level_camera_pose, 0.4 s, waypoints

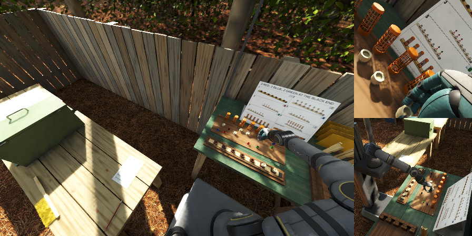R 537 667 386, 2 100 4, 39 -4 92, 11, tips 13 27 104, 20 51 105, 5 51 105. Base. Camera 726, 0 77 64, 100 0 0
R634667346502600504539496592011t500500500i500500500m500500500 B500500500

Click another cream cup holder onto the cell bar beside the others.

R617663321501600503548496588000t502516494i498491497m500492496
